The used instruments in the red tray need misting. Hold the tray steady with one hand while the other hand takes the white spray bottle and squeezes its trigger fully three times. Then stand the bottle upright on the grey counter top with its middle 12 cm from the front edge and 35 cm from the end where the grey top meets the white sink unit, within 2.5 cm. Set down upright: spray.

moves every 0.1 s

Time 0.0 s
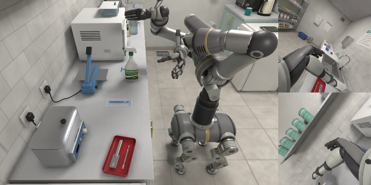C540 R491571503448493415415505552081t513490603i518589604m503590605r489590602l476588586e532624588 L527594403414520452451498587081t513510603i518411604m503411605r489410602l476412586e607566394

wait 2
Li501500500r500509501l500502501
Lm501500500r500536496l502520506
Li502500500m502500500r502554473l505545497
Lr502544457l506551473
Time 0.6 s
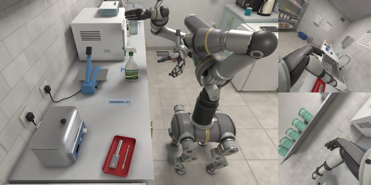C540 R491571503448493415415505552081t513490603i518589604m503590605r489590602l476588586e532624588 L527594403414520452451498587081t513510603i519411604m504411605r489447596l478435591e607566394

Lr502520462l503532461
Ll502510471
Ll501500488
Rt502498500i500503499m500503500r500499500l500499500 Lr500499496l501500495
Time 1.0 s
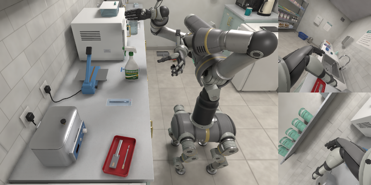C540 R491571503448493415414505552081t513490603i518589604m503590605r489590602l476588586e532624588 L527594403414520452451498587081t513511603i520411604m505411605r491467559l482467554e607566394

R500500500t501493497i501506497m500513496r500492501l500492504 L500500500r500500498l500500498
Rm500513496r499487502l498489505 Lr500500498l500500498
Ri501505497m500513495r499487502l498489505 Lr500500499
Ri501505498m500509497r500487501l499491503 Ll500500499
